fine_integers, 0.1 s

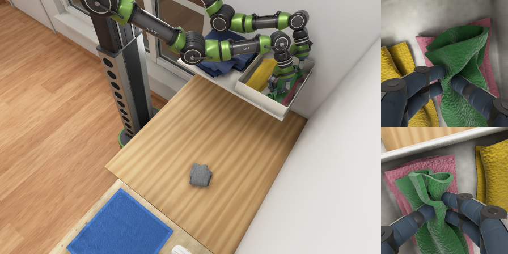R 722 79 393, 1 -1 -100, -97 25 -1, 6, tips 0 -18 145, 12 5 147, -12 5 146. L 743 243 396, 1 0 -100, 88 -47 0, 6, tips 0 16 146, 12 -7 147, -12 -7 147. Base. Camera 702 -770 1241, -22 47 -85, 87 49 5
72234,7937,39261,-19168,24847,-177,639,0,-1831,14473,1152,497,14667,-1151,539,14621,74323,24349,39557,26915,16193,109,603,0,1595,14552,1152,-697,14653,-1151,-739,14714,0,0,0

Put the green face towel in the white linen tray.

72024,7906,39255,-19174,24846,-174,0,0,-906,14161,1152,-282,14336,-1151,-142,14328,74080,24396,39437,26909,16206,106,0,0,447,14122,1151,47,14315,-1151,213,14330,1,9,5
